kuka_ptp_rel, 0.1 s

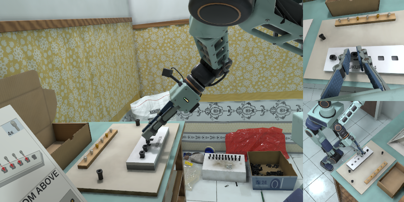R joints 154 -63 104 140 127 83 57, 480 -197 83, 75 -2 -67, -2 -100 0, 20. Torso joints 282. Base. Camera 456 513 396, 1 -96 -29, -99 2 -11

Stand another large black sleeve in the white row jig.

PTP_REL {A1 0.20, A2 -0.21, A3 0.43, A4 -0.01, A5 0.39, A6 0.05, A7 -0.23}
GRIP(0.0)
